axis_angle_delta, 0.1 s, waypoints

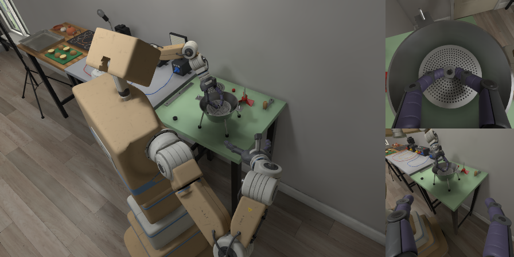R 301 -302 296, 44 80 -40, 84 -53 -12, 126, tips 0 -74 146, 0 74 147. L 480 95 121, 1 -62 -79, -100 -2 0, 15, tips 0 16 145, 0 -16 146. Base. Camera -178 -775 1046, 35 62 -70, 81 -58 -10

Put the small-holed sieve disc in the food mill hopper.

right position: 0.0 0.0 0.0; rotation: -0.72 -0.69 0.02 0.1
left position: 0.0 0.0 -1.7; gripper: 0.0; thumb: 0.0 -1.3 -0.6; index: 0.0 2.1 -0.9
base: 0.0 0.0 0.0
